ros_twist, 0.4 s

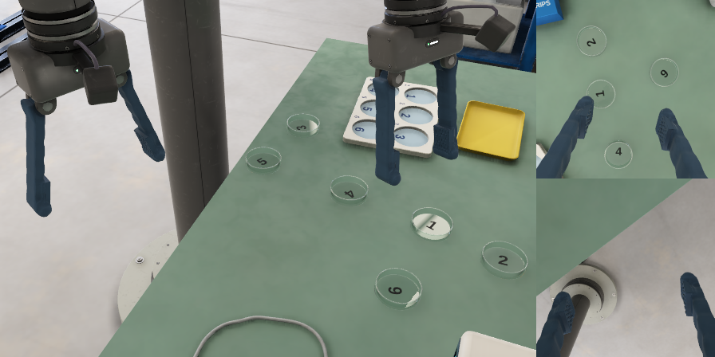R 522 -320 143, 0 0 -100, 20 -98 0, 124. L 664 16 130, 25 1 -97, 2 -100 0, 75. Camera 1035 -404 535, -67 39 -64, 50 86 0

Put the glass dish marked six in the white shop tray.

right_twist: {linear: {x: 0.000, y: 0.000, z: 0.000}, angular: {x: 0.00, y: 0.00, z: 0.00}}
right_gripper: {position: 0.124}
left_twist: {linear: {x: 0.122, y: -0.112, z: -0.121}, angular: {x: -0.01, y: -0.22, z: -0.15}}
left_gripper: {position: 0.075}
